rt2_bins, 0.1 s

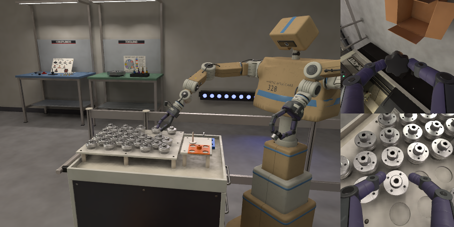R 670 -364 148, 69 -9 -72, -13 -99 0, 37, tips 0 -27 146, 0 26 147. L 475 251 273, 70 -4 -71, -63 43 -65, 33, tips 0 25 145, 0 -25 146. Base. Camera 1347 832 623, -51 -82 -27, -85 53 0

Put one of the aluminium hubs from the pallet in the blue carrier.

0 128 128 122 127 128 127 178 128 128 128 128 128 128 128 128 128 128 128 128 219 128 128 128 128 128 128 128 128 128
